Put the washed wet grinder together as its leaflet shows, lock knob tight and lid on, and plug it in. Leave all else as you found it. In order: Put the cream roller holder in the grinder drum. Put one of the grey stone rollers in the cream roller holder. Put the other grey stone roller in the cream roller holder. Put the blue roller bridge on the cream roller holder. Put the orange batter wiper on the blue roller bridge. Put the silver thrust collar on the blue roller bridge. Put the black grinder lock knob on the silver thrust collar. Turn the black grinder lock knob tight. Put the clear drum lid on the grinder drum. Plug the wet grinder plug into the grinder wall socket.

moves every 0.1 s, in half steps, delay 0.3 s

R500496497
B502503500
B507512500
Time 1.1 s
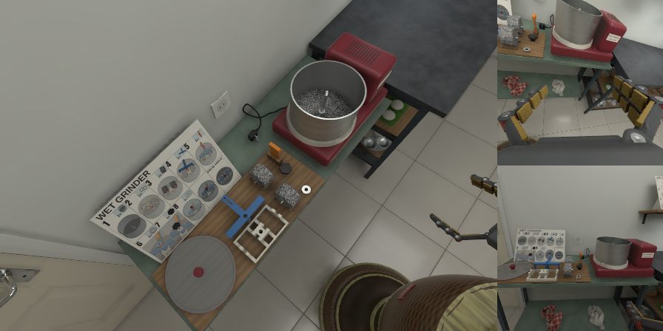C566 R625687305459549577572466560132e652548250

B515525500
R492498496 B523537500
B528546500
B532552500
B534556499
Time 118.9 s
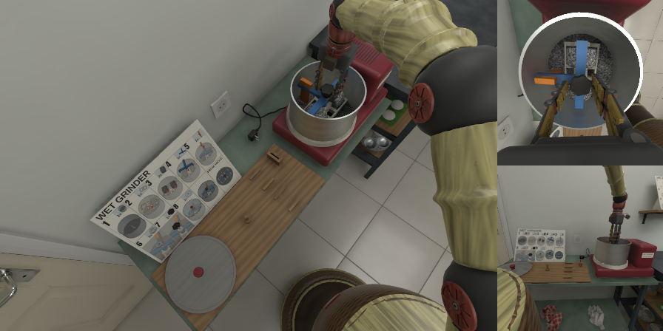C566 R550677396500600500581500442051e558566298

hold
R499496496500500500500
hold
hold
R500496497500502500484
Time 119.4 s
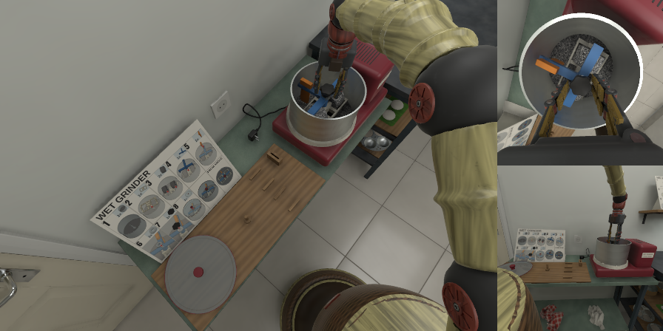C566 R550676396500600500598500480051e558565298

R499496496500506500500
R499496496500512500500
R499496496500518500500
R500496497500534500500
R500496497500554500500
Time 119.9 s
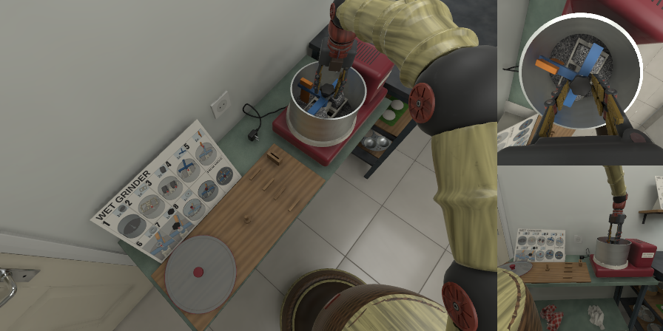C566 R550676395500600500598500479051e559565298

R498496497500580500500
R498496497500600500500
R498496497500612500492
R498496497500614500500
R498496497500614500500
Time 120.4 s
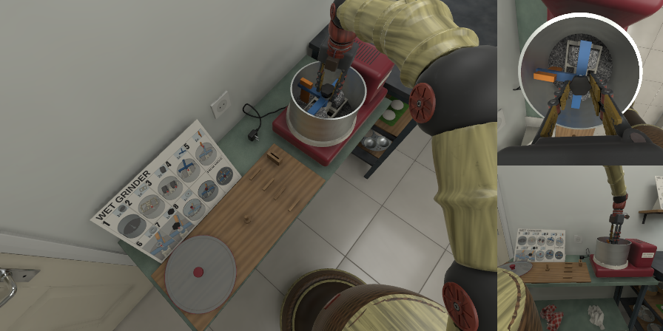C566 R550676395500600500583500444042e559565298

R499496496500614500500
R499496496500614500500
R499496496500614500500
R499496496500616500500
R498496494500616500500
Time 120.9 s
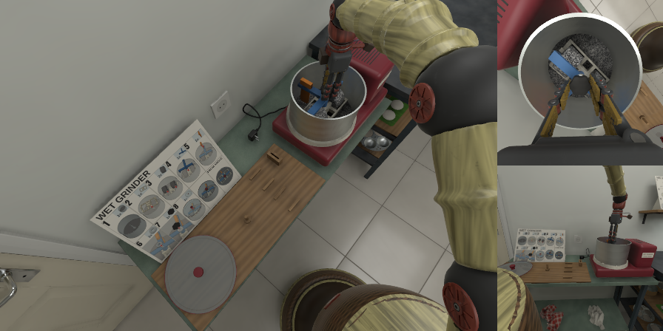C566 R550677396500600500499500400041e558565298

R498496494500614500500
R498496494498614501500
R498496494498614501500
R498496494500614500500
R498496494500614500500
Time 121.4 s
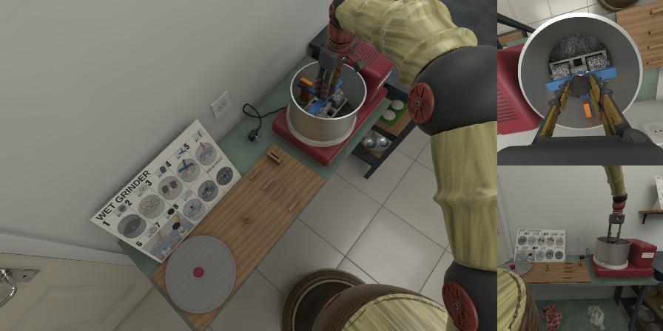C566 R550677396501600500415501447041e558565298

R497496492500616503500
R495496493501616502500
R495496493501614502500
R495496493500614503500
R495496493500614503500
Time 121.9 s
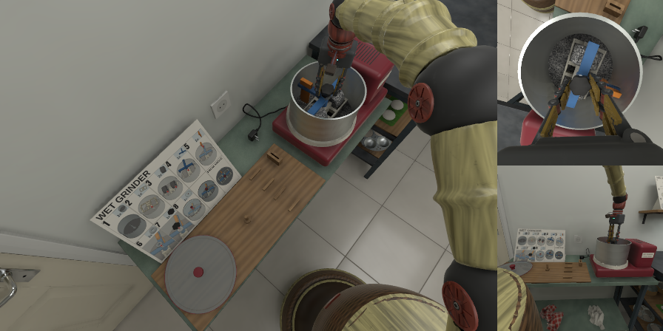C566 R550677396501600500409501542041e558566298

R495496493500614503500
R494496495501614502500
R495496496501616502500
R495496496501616502500
R495496496501614502500
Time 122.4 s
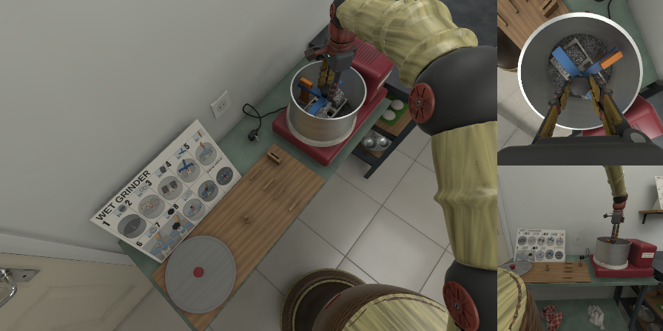C566 R550677396500600499476501597041e559566298

R495496496501610502500
R495496496501594502500
R495496496501570502500
R496496498500540500500
hold
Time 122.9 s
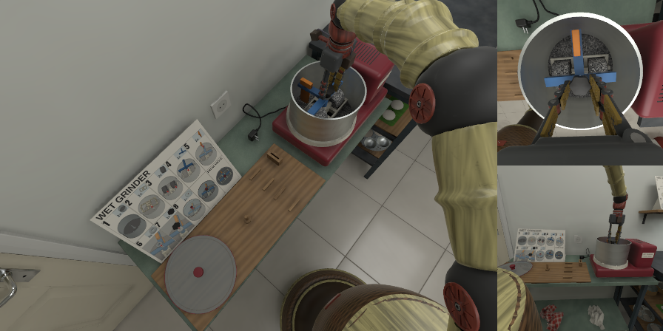C566 R550677395500600500568500573041e559566298

hold
hold
R500496497500500500500
hold
hold
hold
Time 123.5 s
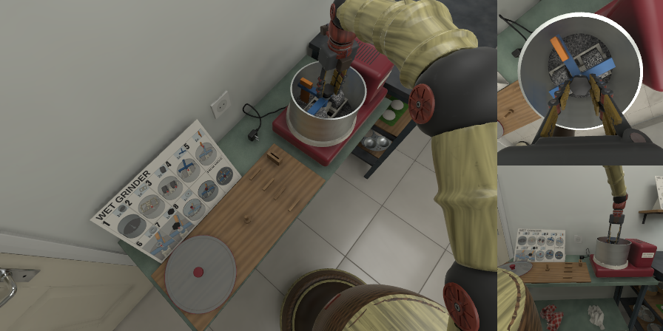C566 R550677395500600499593500538041e559566298

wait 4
R498496497500498500510
R496496498501494502500
R496496498501488502500
R496496498501480502500
R496496498500464500500
R498496497500446500500
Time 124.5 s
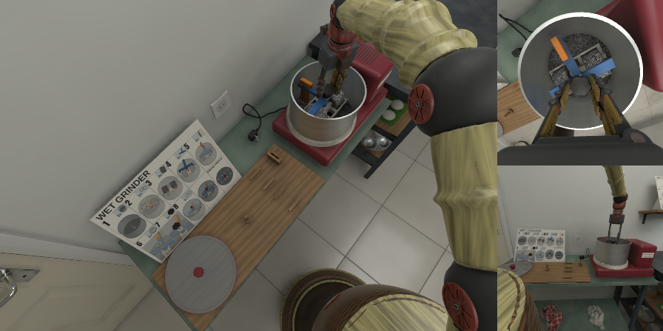C566 R550677395500600500592500539041e559566298

R499496496500418500500
R502494496501396502500
R502494496501384502500
R502496496502382499500
R499498496502382499500
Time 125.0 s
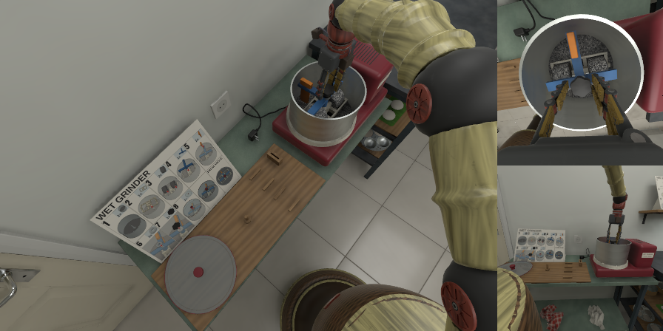C566 R549677396500600499570500571052e558566298

R498496497500382500500
R499496496500382500500
R500496497500382500500
R500496497500382500500
R500494497500384500500
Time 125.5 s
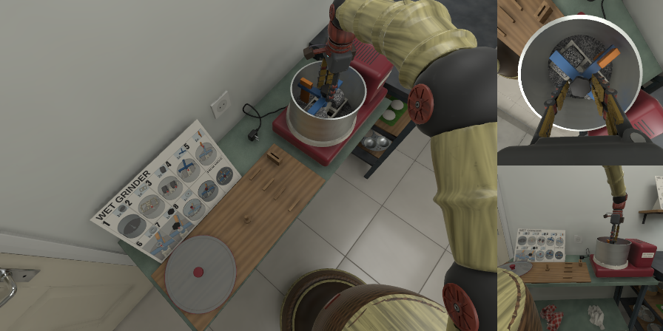C566 R550677395500600500476500597052e559566298

R500496497502384499500
R499496496502382499500
R499496496500382500500
R499496496500382500500
R500496497500382500500
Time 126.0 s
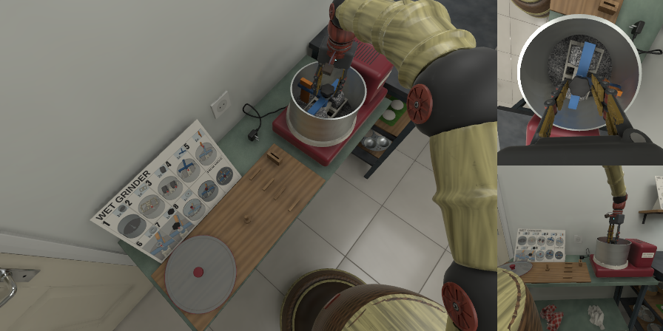C566 R550677396500600500405500531052e558566298

R500496497500382500500
R500494497500382500500
R500496497500386500500
R500496497502404499500
R499496496502430499500
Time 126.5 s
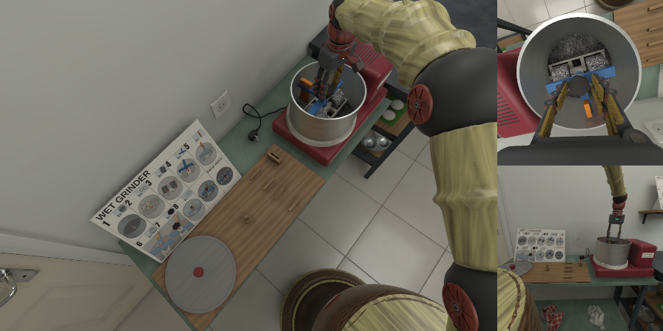C566 R550677395500600500425500434052e558566298

R499496496501460502500
R499496496
R500496497500498500500
hold
hold
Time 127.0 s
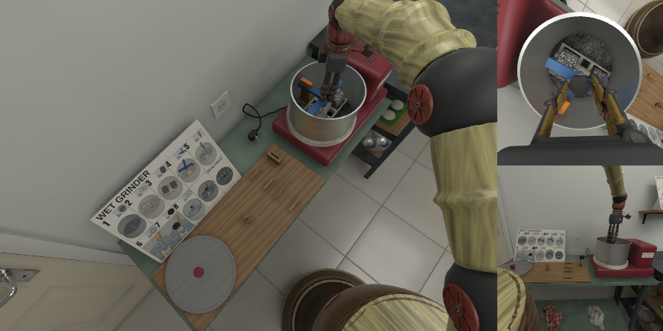C566 R550677395500600500488500401052e558566298

R499496496500502500474
R499496496500506500500
R500496497500512500500
R500496497500520500500
R500496497500534500500
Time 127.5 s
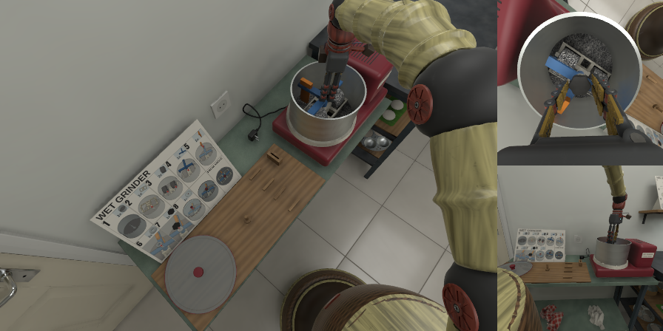C566 R550677396500600500489500401052e558566298

R500496497500552500500
R499496496500580500500
R501496494500604500500
R500496493500616500500
R500496493500620500500
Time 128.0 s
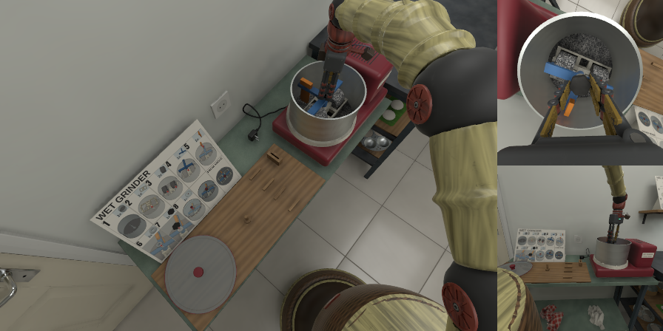C566 R550677396500600500465500406042e558566298

R500496493500620500500
R499496491500620500500
R497496492500618500500
R497496492500618500500
R497496492500620500500
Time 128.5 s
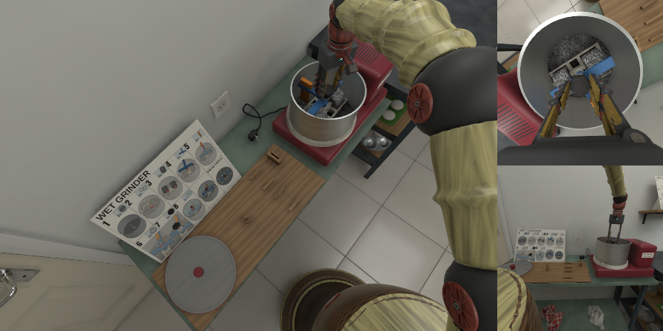C566 R550677396500600500406500466041e559566298

R497496492500620500500
R495496493498620501500
R495496493498616501500
R494496495501604502500
R494496495501592502500
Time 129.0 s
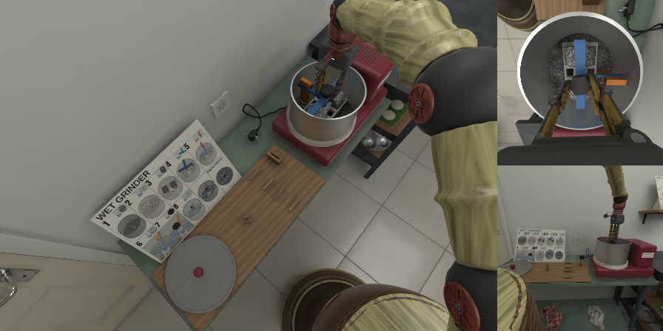C566 R550677396500600500429500571041e559566298

R494496495501578502500
R494496495500568503500
R495496496500562503500
R497496495500558500500
R499496496500552500500
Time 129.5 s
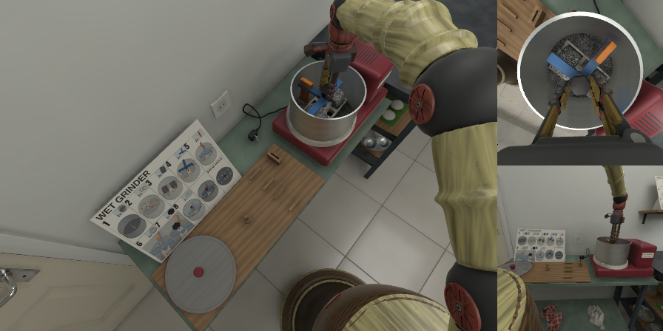C566 R550677396501600500505500600041e558566298

R499496496500548500500
R501496494498544501500
R500496493500538500500
R500496493500526500500
hold
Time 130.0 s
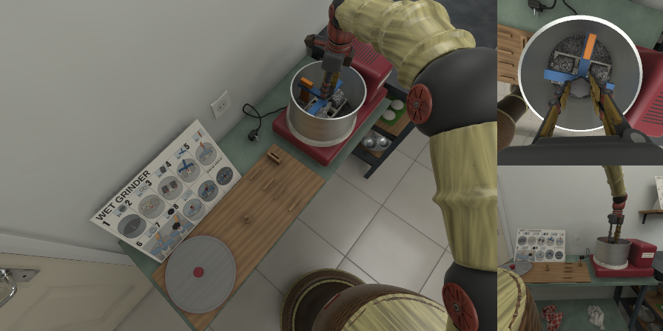C566 R549677396500600500543500590042e558566298

hold
R498496494500504500519
hold
hold
hold
R499496496
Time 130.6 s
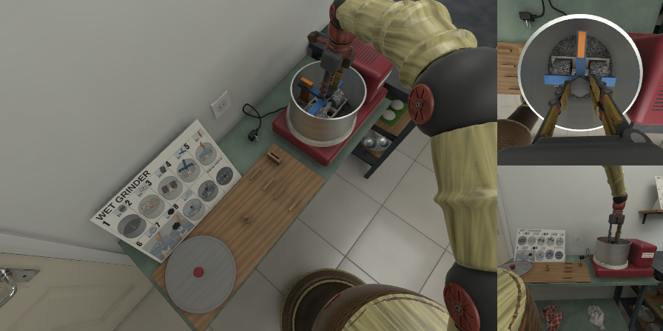C566 R550677396500600500559500580041e559566298

hold
hold
hold
R500494497
R499482496
